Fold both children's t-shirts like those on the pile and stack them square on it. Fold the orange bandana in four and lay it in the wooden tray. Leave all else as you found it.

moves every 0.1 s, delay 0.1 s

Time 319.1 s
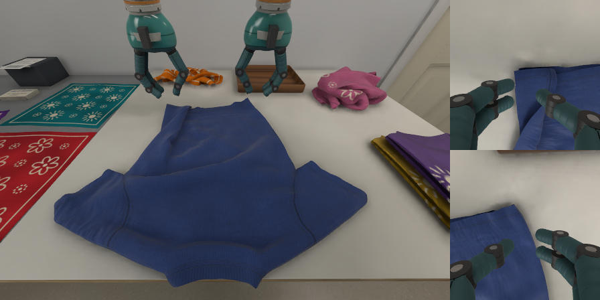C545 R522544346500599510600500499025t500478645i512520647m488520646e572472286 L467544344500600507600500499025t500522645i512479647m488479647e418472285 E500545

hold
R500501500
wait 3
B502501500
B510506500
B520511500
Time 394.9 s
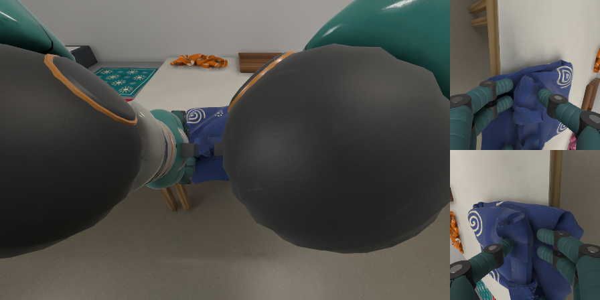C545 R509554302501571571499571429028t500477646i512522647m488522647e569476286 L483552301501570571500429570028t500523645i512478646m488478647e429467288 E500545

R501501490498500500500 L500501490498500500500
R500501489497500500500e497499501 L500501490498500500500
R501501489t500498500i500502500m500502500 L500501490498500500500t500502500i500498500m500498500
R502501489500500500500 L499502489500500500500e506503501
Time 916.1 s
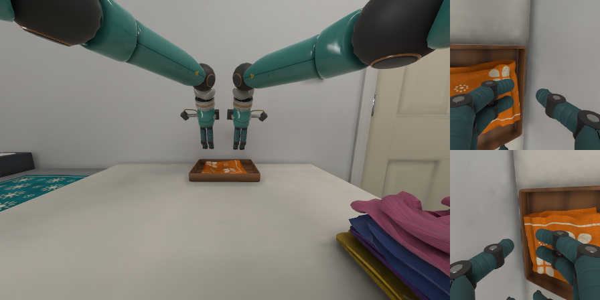C510 R515521399497584555497555416026t500478645i512521647m488521647e553473302 L489521400503584554500446584026t500522646i512479647m488479647e450466303 E500510

L499500501
hold
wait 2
R502497496499500500500 L498498496
R504494490498500499500 L496495490499500500500
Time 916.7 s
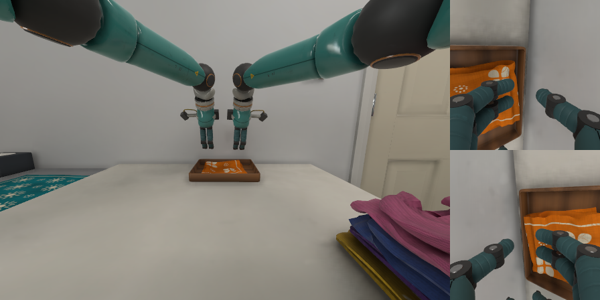C510 R515521399497584555497555416026t500478645i512521647m488521647e553473302 L489521400503584554500446584026t500522646i512479647m488479647e451466303 E500510

R506492486 L494493486498500501500
R507492484498500499500 L494493484
R508491482497500499500 L493491482498500500500
R508490481497500499500 L491490480497499500500
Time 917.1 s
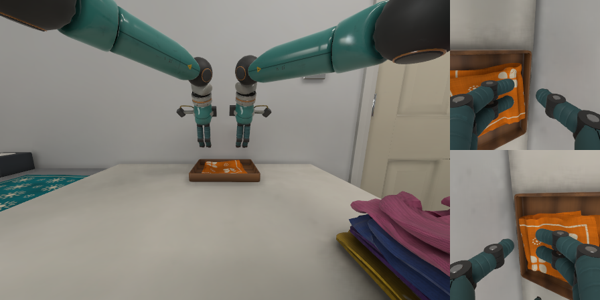C510 R517518394499585553498553415026t500478645i512521647m488521647e561471302 L487518394503585553501447585026t500522646i512479647m488479647e441461303 E500510

R508489480498500499500 L491490479497499501500e480481495
R508489480497500499500 L492490480497500501500
R508490482497500499500 L493491481497500500500
R506489484498500499500 L493490484498500500500
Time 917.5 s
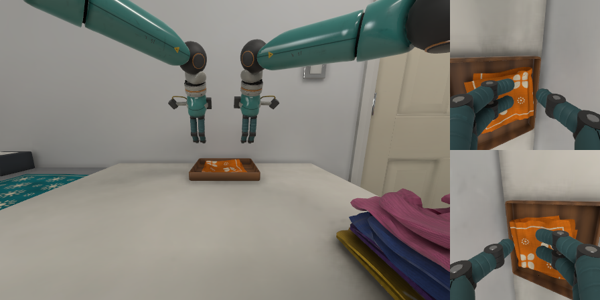C510 R521512385500587549498549413026t500478645i512521647m488521647e571468302 L482513386501587550501450587026t500522646i512479647m488479647e432452301 E500510

R505493486498500499500 L494493486498500501500
R505494489 L496494489498500500500
R503497494499500500500 L498497494
R501499498 L499499498
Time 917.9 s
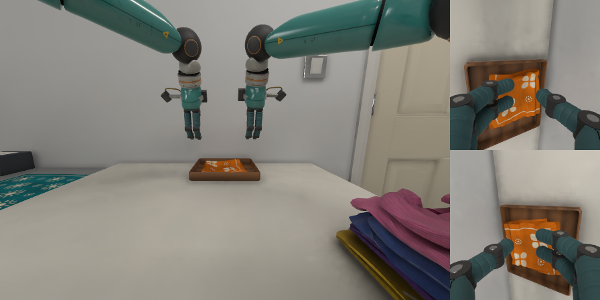C510 R523509379501588547499547412026t500478645i512521647m488521647e577466301 L480509379501588548501452588026t500522646i512479647m488479647e426448299 E500510

hold
hold
R500498496499500500500t500498500i500502500m500502500 L498498495499500500500t500502500i500498500m500498500
R500495491499500501500t500496500i500504500m500504500 L496497489499500499500t500504500i500496500m500497500
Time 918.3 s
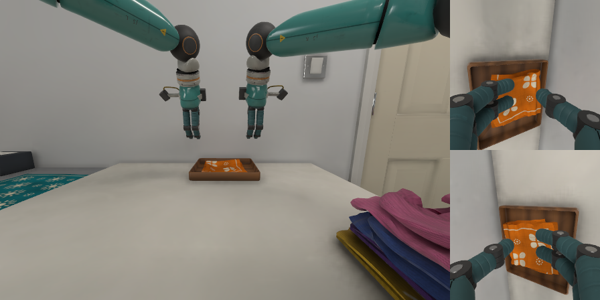C510 R523508378501588547499547412026t500478645i512521647m488521647e577465300 L480509378501588547501453588026t500522646i512479647m488479647e425448299 E500510

R500494488499500502500t500496500i500504500m500504500 L494496487499501498500t500504500i500496500m500496500
R500495487t500497500i500504500m500504500 L493496486499501498500i500497500
R500494486498500501500t500496500i500505500m500505500 L493496485498500497500t500504500i500495500m500495500
R500493485498499502500t500496500 L493496483498500497500i500497500m500497500
